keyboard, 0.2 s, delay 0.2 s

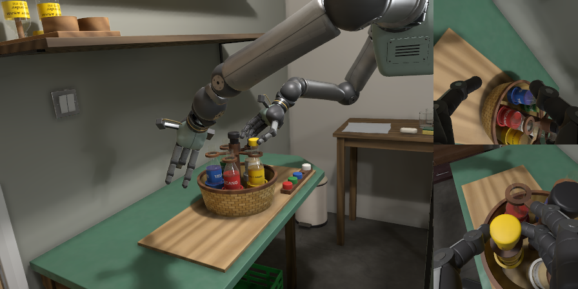R 106 307 1141, -64 59 -49, -61 0 79, 30, tips 0 -25 144, 23 38 153, 0 23 146, -23 37 152. L -129 263 922, -44 64 63, 10 -66 74, 58, tips 0 38 145, 23 -101 131, 0 -37 147, -23 -102 129. Camera 564, -2 26 96, 100 9 0

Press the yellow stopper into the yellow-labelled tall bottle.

R> x15 thumb 0 -7 5 index 0 -5 -2 middle 0 7 7 ring 0 -6 -2
